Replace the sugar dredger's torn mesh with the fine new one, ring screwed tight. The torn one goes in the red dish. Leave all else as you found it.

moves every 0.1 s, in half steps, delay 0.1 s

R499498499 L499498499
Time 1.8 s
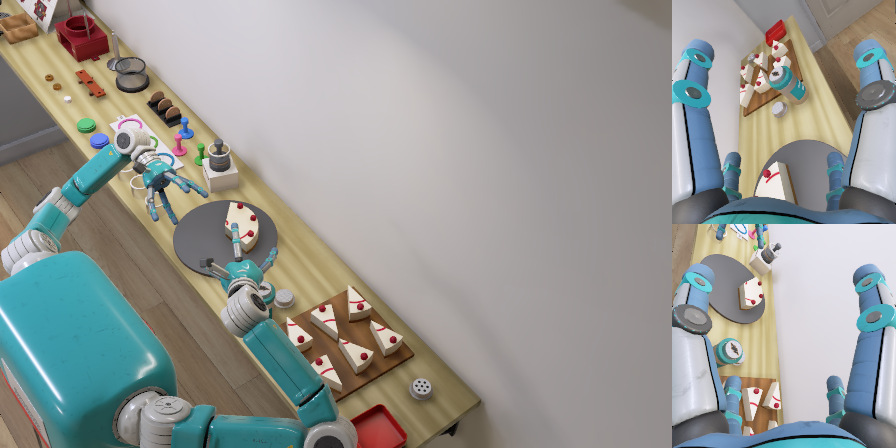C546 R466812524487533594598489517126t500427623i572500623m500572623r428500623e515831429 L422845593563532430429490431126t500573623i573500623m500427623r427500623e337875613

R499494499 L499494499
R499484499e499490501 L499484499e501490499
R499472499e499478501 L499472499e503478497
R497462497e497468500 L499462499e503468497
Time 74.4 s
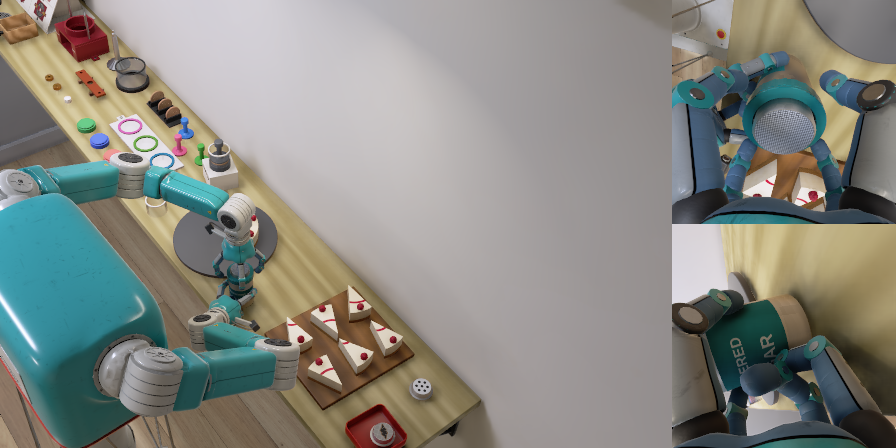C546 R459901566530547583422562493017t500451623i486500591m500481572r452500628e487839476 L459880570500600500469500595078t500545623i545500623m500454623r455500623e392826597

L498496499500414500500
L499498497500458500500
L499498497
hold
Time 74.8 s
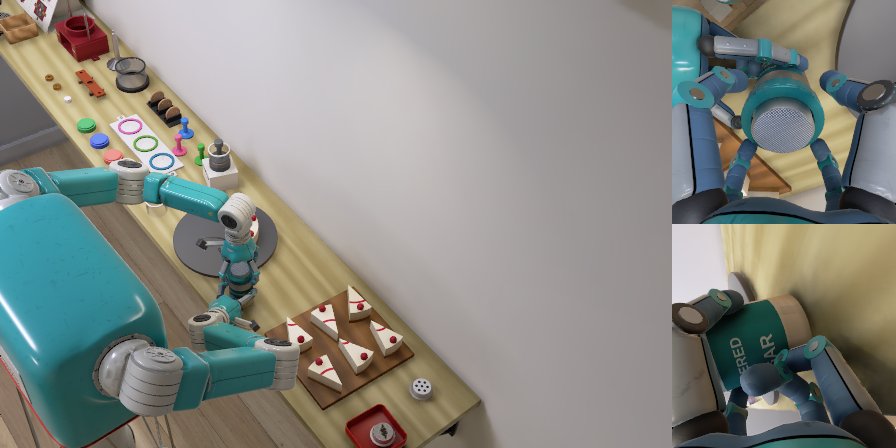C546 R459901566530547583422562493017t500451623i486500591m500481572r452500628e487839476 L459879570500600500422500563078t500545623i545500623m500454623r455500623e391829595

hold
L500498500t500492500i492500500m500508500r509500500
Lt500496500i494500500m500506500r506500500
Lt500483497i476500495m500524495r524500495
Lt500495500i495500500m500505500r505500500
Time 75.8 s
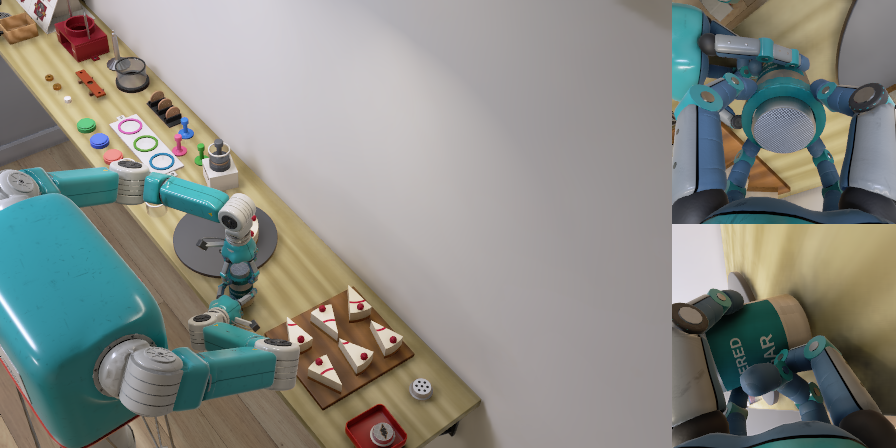C546 R459901566530547583422562493017t500451623i486500591m500481572r452500628e487839476 L459880570500600500422500563060t500536623i536500623m500463623r463500623e392829595

L498498499500566500500t500474489i462500482m500538482r538500482
L498498499502594501500t500476491i464500484m500536484r536500484
L498498499502604501500t500477491i466500485m500535485r534500485
L498498499500606500500t500478492i466500486m500534486r534500486
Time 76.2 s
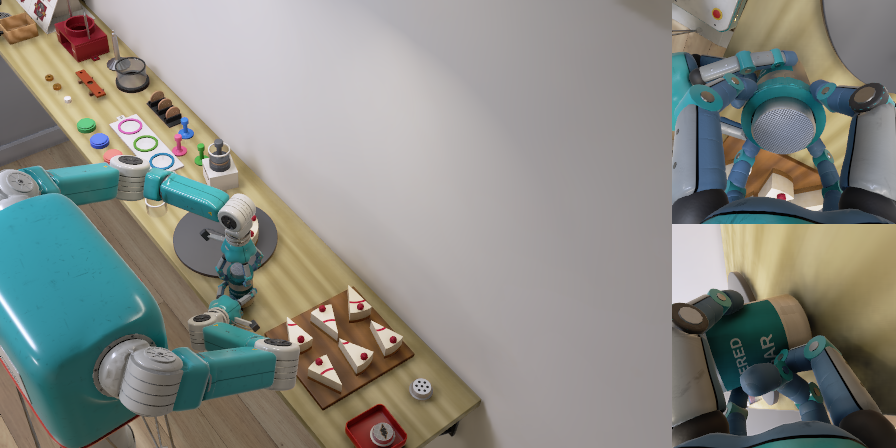C546 R459901566530547583422562493017t500451623i486500591m500481572r452500628e487839476 L459880570500600500462500592059t500536622i536500623m500463623r463500623e392827596

L498498499500606500500i467500486r533500486
L498498499502608501500m500533487r533499487
L498498499501606503500
L498498499501606503500
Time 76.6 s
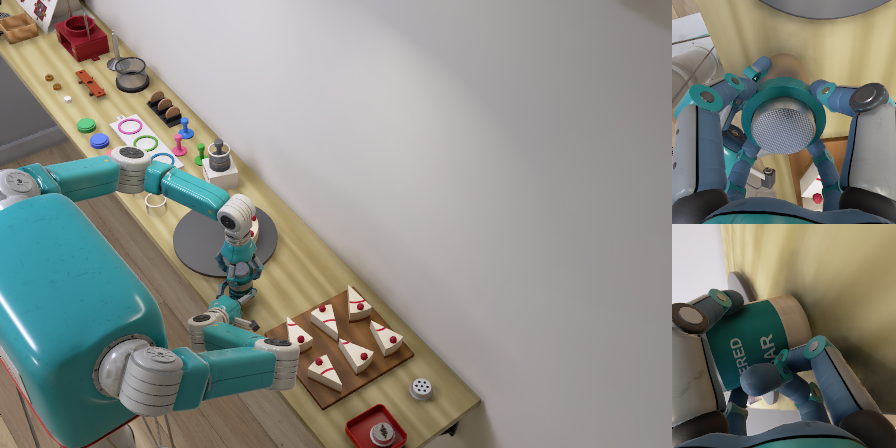C546 R459901566530547583422562493016t500451623i486500591m500481572r452500628e487839476 L459880570501600500539499592060t500536622i536500623m500463623r463500623e393822598

L496498498499606502500t500479493i468499487r532499487
L496498498499608502500i468499487r532499487
L496498498502606501500i468499487r532499487
L498500499502606501500i467499487r533499487
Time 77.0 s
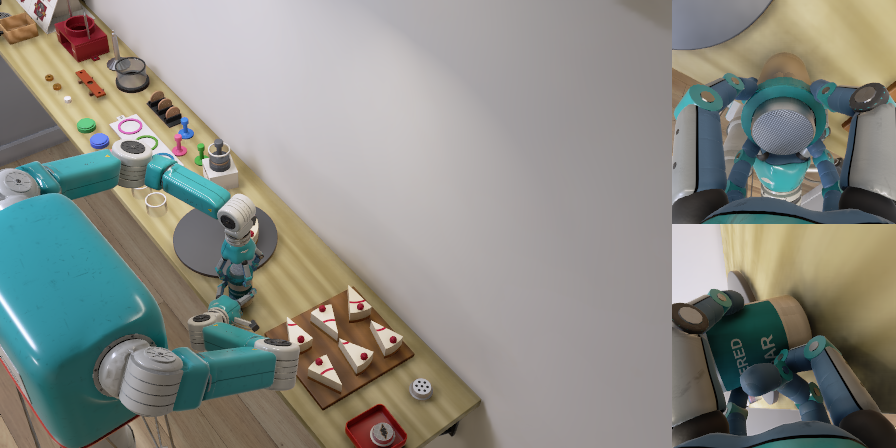C546 R459901566529547583422562493016t500451623i486500591m500481572r452500628e487839476 L459880570501600500592500538060t500536622i536500623m500463623r463500623e394818599

L497500501501606503500
L497498501501606503500
L496498500501606503500
L497500501501606503500
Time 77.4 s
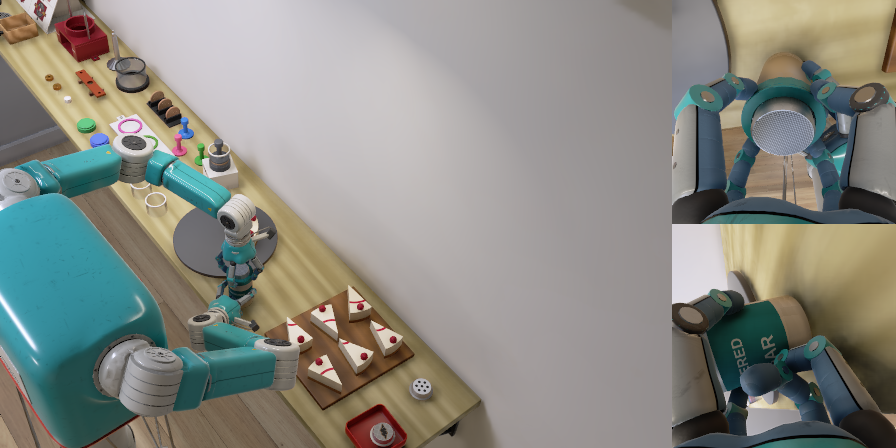C546 R459901566529547583422562493016t500451623i486500591m500481572r451500628e486839476 L460880570501600500593499462060t500536622i536500623m500463623r463500623e394814600

L497500501501608503500
L497500501502608501500i467499487r533499487
L497500501502606501500i467499487r533499487e503498499
Ri496500488r523500498 L497500501502606501500i467499486m500533486r533499486
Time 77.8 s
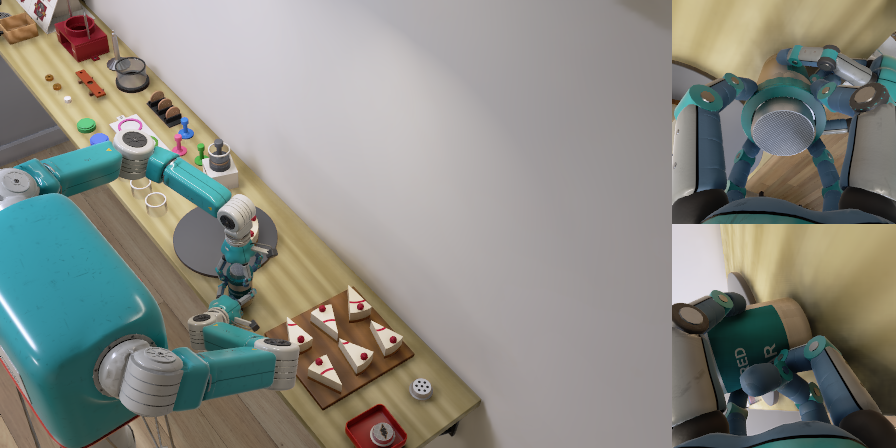C546 R459901566530547583422562493014t500453622i486500591m500481572r450500628e486839476 L460880570501600499539499408060t500536622i536500623m500463623r463500623e395812601

Rt500503500i495500487 L497500501502608501500i467499486r533499486
Ri493500483r524500498 L497500501504610502500i467499486r533499486
Ri494500484r523500498 L497500503504610502500i467499486r533499486
L497500501502610501500t500478492i467499486r533499486
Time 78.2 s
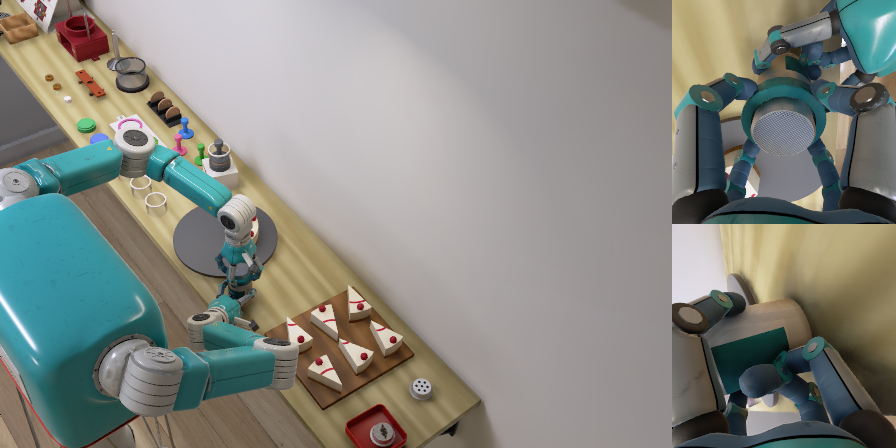C546 R459901566531547583422562493014t500453622i485500589m500480571r450500628e486839477 L459880570500600499464500407060t500536622i536500623m500463623r464500623e396810601

L498502504502610501500i467499486m500534486r533499486
L498502504503586499500t500478493i467499486r533499486
L497502501503546499500i467499486r533499486
Li466498486r533498486
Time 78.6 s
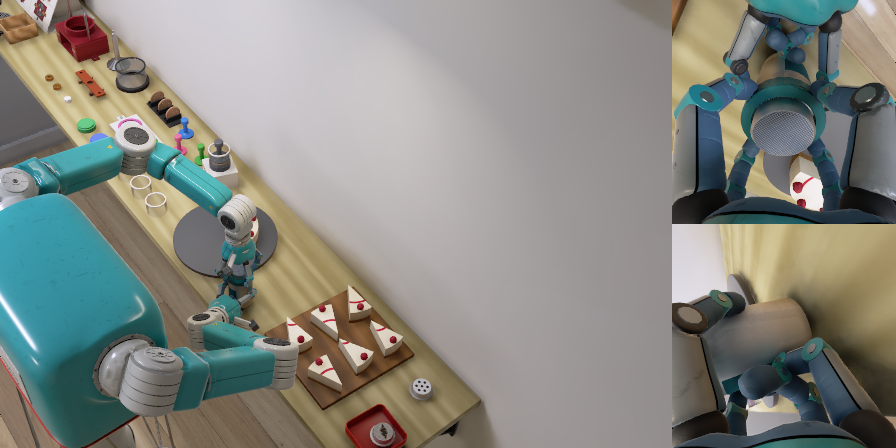C546 R459901566531547583422562494014t500452622i485500588m500480570r451500628e486839477 L459880570500600499414500448060t500536622i537500623m500463623r464500623e396808601

Li466498486r533498486
Li466498486r533498486
Rt500492501r493500500 Li466498486r533498486
Rt500486501r488500499 Li466498486r533498486
Rt500487500r485500498 Li466498486r533498486
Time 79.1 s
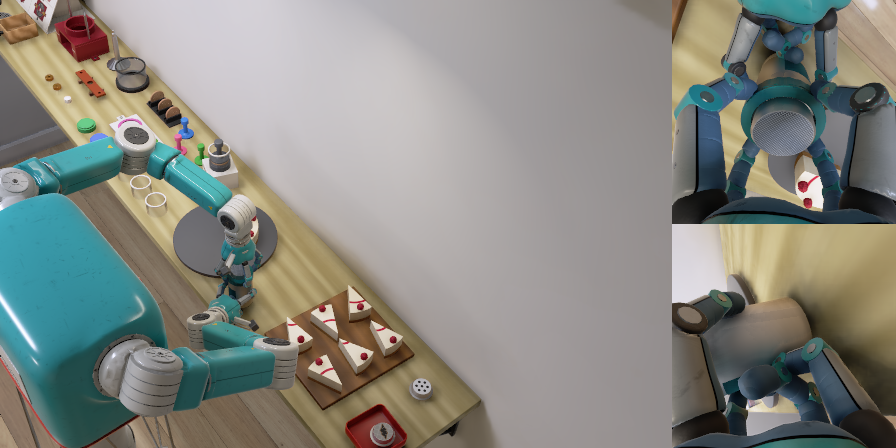C546 R459901566531547582422562494016t500451622i485500588m500480570r450500629e486839477 L459880570500600500413500450060t500536622i536500623m500463623r464500623e396808601

Rt500494500r485500496 Li466498486r533498487
Rr485500495 Li466498486r533498486
Li467498486r533498486
Rt500499501 Li467498486r533498486
